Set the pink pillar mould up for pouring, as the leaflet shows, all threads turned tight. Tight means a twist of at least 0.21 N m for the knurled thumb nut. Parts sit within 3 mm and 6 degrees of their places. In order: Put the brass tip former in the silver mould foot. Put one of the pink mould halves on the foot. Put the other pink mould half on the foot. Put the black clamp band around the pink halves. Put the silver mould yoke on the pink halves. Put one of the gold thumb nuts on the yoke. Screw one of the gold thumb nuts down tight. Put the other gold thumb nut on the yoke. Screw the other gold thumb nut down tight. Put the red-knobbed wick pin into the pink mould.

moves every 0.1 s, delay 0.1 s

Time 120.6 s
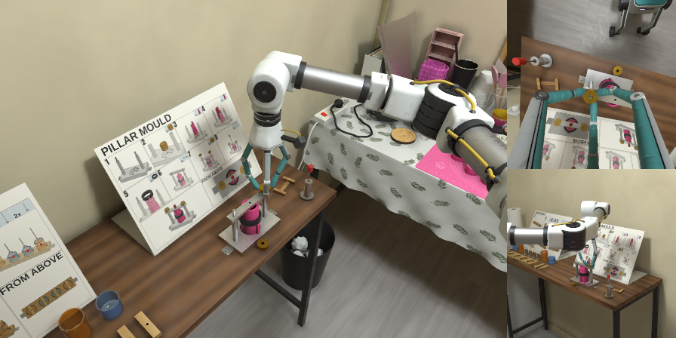C541 R512666428500600500415500448026t500479699i516508699m486514700e600602414

Rt500499500m497500500
Rt500498500i502499500m497501500
Ri501499499
Rt500499500
Rt500501500
hold
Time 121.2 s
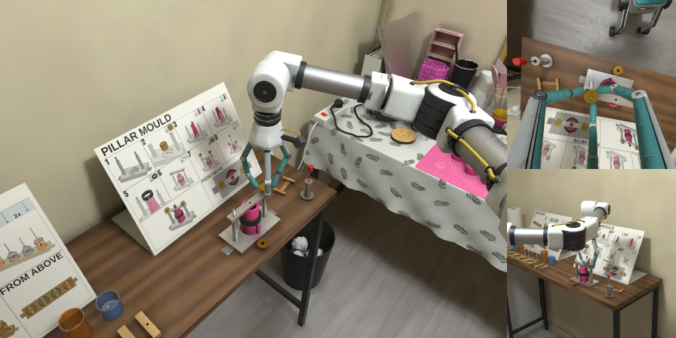C541 R512666428500600500415500448031t500478699i519507698m482515700e600602414

hold
R501489498501498501500t500496500i504504501m495501500
R501481497501494501500t500495500i504505501m495500500
R501479495503483503500i503505501
R502486492505471503500i501503501m498499500
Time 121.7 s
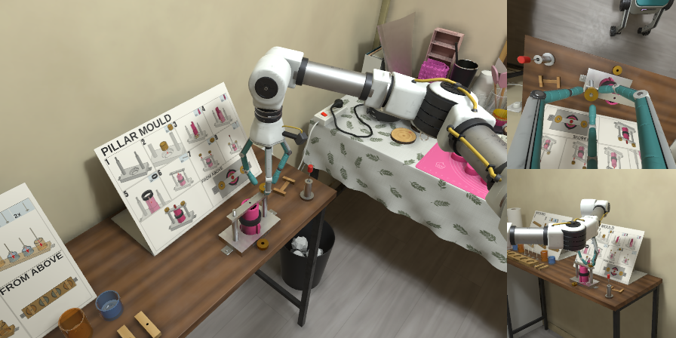C541 R512662428498600501418499442040t500473699i523511699m478515700e601601414

R502493490508459504500
R502496488510452504500i501501500
R502497487511447503500
R502498487511445501500
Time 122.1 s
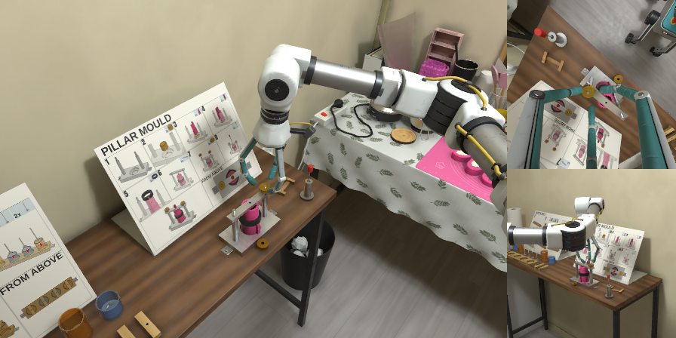C541 R512661425491599509459505409041t500473699i524513699m477514700e607600414

R502499488512445499500
R502499488512445498500
R501499488512445497500e513496500
R501499487512445495500
